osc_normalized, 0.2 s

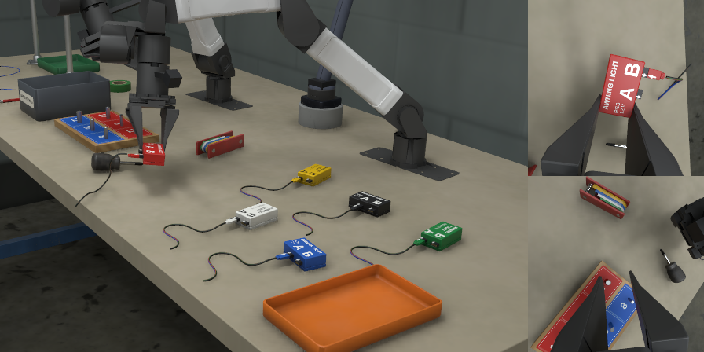R 391 -122 157, -11 50 -86, 68 67 30, 32. L 514 96 71, 22 20 -96, 88 -47 10, 34. Camera 1172 1123 472, -62 -70 -35, -75 66 2

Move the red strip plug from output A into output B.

[0.000, 0.000, 0.000, 0.000, 0.000, 0.000, 0.15, -0.158, 0.087, -0.216, 0.085, 0.164, 0.060, 0.35]
